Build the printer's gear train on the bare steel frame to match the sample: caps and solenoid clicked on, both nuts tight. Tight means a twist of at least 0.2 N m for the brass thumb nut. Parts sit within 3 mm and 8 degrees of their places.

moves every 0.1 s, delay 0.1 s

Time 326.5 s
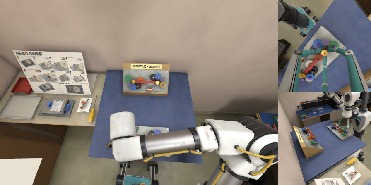C563 R492669269500600500507500600019t500484699i514508699m486508699e582588256

R499498499500568500500t500513495i481490492m519488492
R499498499500555500500t500514496i480490492m520487492
R499498499500533500500m520488492
Rt500512496i483492493m517489493
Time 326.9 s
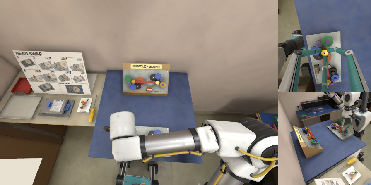C563 R492669269500600500573500568019t500484698i514508699m486508699e581585254

Rt500509497i486493495m514491495
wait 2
Rt500505499i493497498m507496498
R499499498t500501500i499500500m501500500
Rt500499500i501500500m499500500
Rt500498500i501501500m499501500
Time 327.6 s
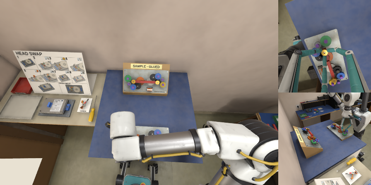C563 R492669269500600500577500564022t500482699i515509699m485509700e581585253

Ri501501499m498501499
Rt500498500
Rt500499500i501500500
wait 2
Ri501501500m498501500
R498499499500488500500t500499500
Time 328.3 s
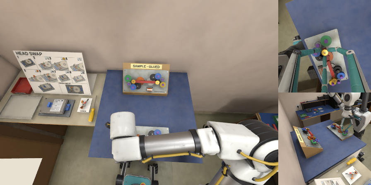C563 R492669269500600500577500564027t500480699i518510699m483510699e581585253

R498499499500466500500
R499499500500447500500t500499500
R500500500500436500500e505532527
R500499500500434500500
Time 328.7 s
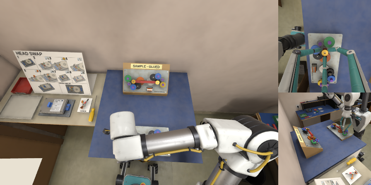C563 R492669269500600500534500594030t500479699i518511699m481511699e583593260

R499499499501433500500
R499499499500433500500t500499500
R499500499500432500500e498533523
R499500499500432499500
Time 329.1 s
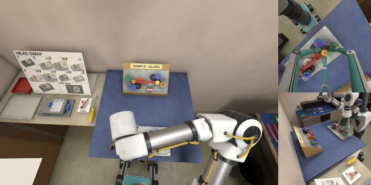C563 R492669269500600500454500589030t500478699i518511699m481511699e583604269

R498499499500433500500
R498499499500433500500
R499499499500433500500e498522512
R499500499501432500500e499513506
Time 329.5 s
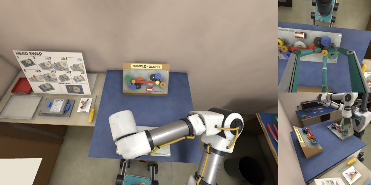C563 R492669269500600499404500527031t500478699i518511699m481511699e581614275

R499499498501433500500e502504501
R498499498500433500500e501501500
R499500499500433499500e501504502
R499500500500432500500e502502500
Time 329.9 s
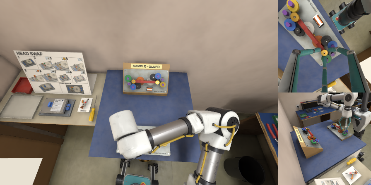C563 R492669269500600500415500448031t500478699i518511699m481511699e581615276

R499499499501432500500e501502500
R499498498501432500500e502502500
R499499499500433500500e502502500
R499499500500433500500e502502500
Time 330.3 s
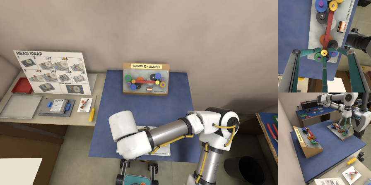C563 R492669269500600500481500402031t500478699i518511699m481511699e581615276

R499499499500433500500e502504501
R499499498500432500500e502503501
R499499500500432500500e502502500
R498499499500432500500e503503501
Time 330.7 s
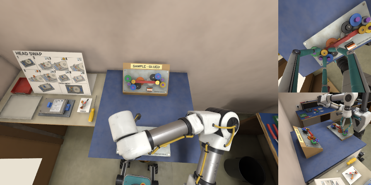C563 R492668268500600499559499419031t500478699i518511699m481511699e580615275

R498499499501433500500e499513506
R499500499500445500500
R499500500500467500500
hold
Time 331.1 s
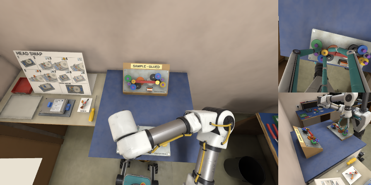C563 R492669269500600500597500474031t500478699i518511699m481511699e579620278

hold
hold
R499500499500500500500
Rt500504500i497498500m503498500
hold
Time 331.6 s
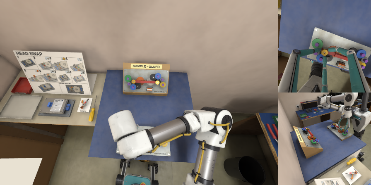C563 R492669269500600500597500477030t500478699i518511699m481511699e579620279

Rt500504500i497498500m503498500
Rt500504500i496498500m503498500
Rt500504500m503498500
Rt500502499i497498499m502498499
Rt500507497i490494496m509495497
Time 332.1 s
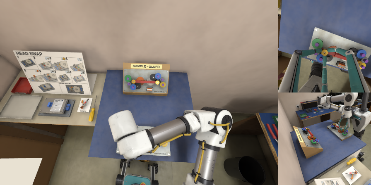C563 R492669269500600500597500477020t500483699i515508699m486508699e579620279

Rt500511496i486491494m513492495
Rm513493495
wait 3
R499499499500512500500
R499499499500534500500e508483490
R499499499500554500500
R499498499500564500500
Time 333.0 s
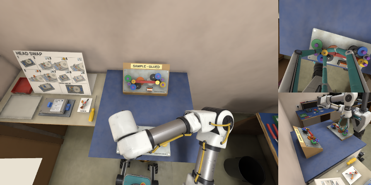C563 R492669269500600500589500455020t500483699i515507699m487509699e581615276

R499498499500566500500i486494495m511492496e507469481
R499498499500567500500
R499498499500567500500e505468478
R499499499500568500500
